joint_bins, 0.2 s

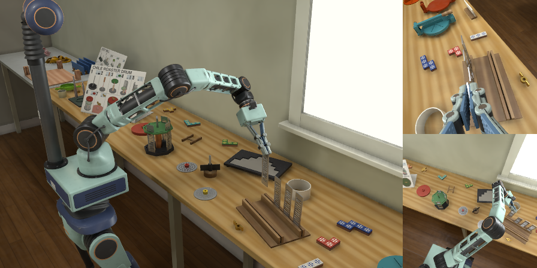R joints 44 55 52 76 96 -89 120, 568 -347 1091, -13 -69 -71, -98 19 -1, 2. Torso joints 427. Base. Camera -462 -1333 1809, 54 73 -42, 80 -60 -2

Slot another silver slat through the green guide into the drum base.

132 112 141 158 130 130 134 0 128 128 128 128
